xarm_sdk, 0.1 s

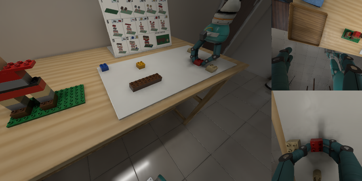R 293 -551 789, 0 -1 -100, 99 -17 1, 25, tips 0 -22 144, 12 21 146, -12 21 146. L 441 400 1124, 0 0 -100, 0 -100 0, 126, tips 0 75 145, 12 -74 147, -12 -74 147. Base. Head -39 46. Camera 169 -51 1001, 54 -44 -72, -63 -78 0
right.set_servo_cartesian([292.6, -550.9, 788.8, 179.7, 0.4, 80.3])
right.set_gripper_position(171)
right.move_thumb(0.0, -21.5, 144.4)
right.move_index(11.5, 21.1, 146.0)
right.move_middle(-11.5, 20.8, 146.1)
left.set_servo_cartesian([440.7, 400.1, 1124.1, 180.0, -0.2, 0.0])
left.set_gripper_position(850)
left.move_thumb(0.0, 75.1, 145.4)
left.move_index(11.5, -74.0, 146.6)
left.move_middle(-11.5, -74.0, 146.6)
base.move(0.0, 0.0, 0.0)
head.move(-38.9, 45.7)

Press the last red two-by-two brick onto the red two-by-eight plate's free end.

right.set_servo_cartesian([292.4, -549.4, 807.8, 179.7, 0.4, 80.3])
right.set_gripper_position(72)
right.move_thumb(0.0, 4.7, 132.3)
right.move_index(11.5, 0.2, 138.2)
right.move_middle(-11.5, -2.1, 137.2)
left.set_servo_cartesian([440.8, 400.2, 1124.1, 180.0, -0.2, 0.0])
head.move(-38.8, 45.7)
